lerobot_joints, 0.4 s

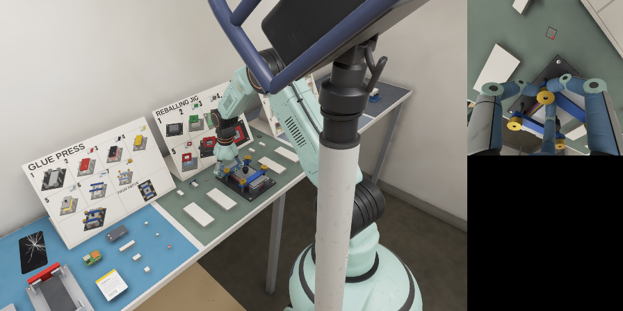R joints 17 36 98 3 38 68, 481 -149 50, -1 0 -100, 6 -100 0, 24, tips 0 -19 131, 20 0 131, -11 18 131. Torso joints 280. Base. Camera -145 566 839, 51 -62 -59, -78 -63 -1
{"j1.pos": 16.6, "j2.pos": 36.1, "j3.pos": 98.5, "j4.pos": 3.5, "j5.pos": 38.5, "j6.pos": 67.6, "grip.pos": 17, "thumb_x.pos": 0.0, "thumb_y.pos": -19.4, "thumb_z.pos": 131.4, "index_x.pos": 19.8, "index_y.pos": 0.2, "index_z.pos": 131.3, "middle_x.pos": -10.9, "middle_y.pos": 17.5, "middle_z.pos": 131.3, "t1.pos": 280.0, "forward.pos": 0.0, "left.pos": 0.0, "turn_left.pos": 0.0}

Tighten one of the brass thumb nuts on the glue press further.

{"j1.pos": 16.6, "j2.pos": 36.0, "j3.pos": 98.6, "j4.pos": 3.5, "j5.pos": 38.4, "j6.pos": 67.6, "grip.pos": 24, "thumb_x.pos": 0.0, "thumb_y.pos": -25.4, "thumb_z.pos": 131.9, "index_x.pos": 22.7, "index_y.pos": 12.1, "index_z.pos": 132.3, "middle_x.pos": -20.5, "middle_y.pos": 14.3, "middle_z.pos": 132.2, "t1.pos": 280.1, "forward.pos": 0.1, "left.pos": 0.0, "turn_left.pos": 0.0}
